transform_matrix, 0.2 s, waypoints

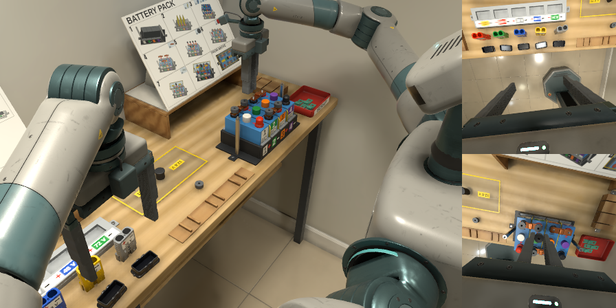R 621 -418 178, -1 1 -100, -4 -100 -1, 23. L 451 287 292, 0 0 -100, 0 -100 0, 128. Base. Camera 81 565 803, 41 -67 -62, -85 -53 0
right matrix: 0.999 -0.040 -0.007 0.621 -0.040 -0.999 0.010 -0.418 -0.007 -0.009 -1.000 0.178; gripper: 0.023
left matrix: 1.000 0.001 -0.001 0.451 0.001 -1.000 -0.001 0.287 -0.001 0.001 -1.000 0.292; gripper: 0.128
base: 0.000 0.000 0.000

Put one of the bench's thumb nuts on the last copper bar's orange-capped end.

right matrix: 0.992 0.125 -0.002 0.629 0.125 -0.992 -0.001 -0.461 -0.002 0.001 -1.000 0.163; gripper: 0.000
